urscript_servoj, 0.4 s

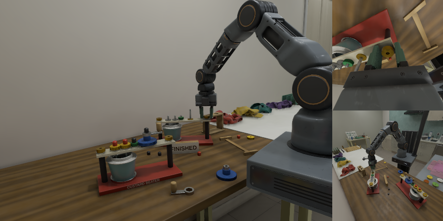R joints 16 37 94 0 48 45, 535 -137 134, 0 0 -100, -87 -49 0, 34. Torso joints 576. Base. Camera -54 691 365, 71 -68 -19, -70 -71 -6
servoj([0.2799, 0.6480, 1.6457, -0.0014, 0.8449, 0.7834])
rq_move(163)
set_torso([0.576])
set_base([0.000, 0.000, 0.0000])

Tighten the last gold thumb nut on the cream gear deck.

servoj([0.2793, 0.6526, 1.6383, -0.0029, 0.8553, -0.0811])
set_base([0.000, 0.000, 0.0001])
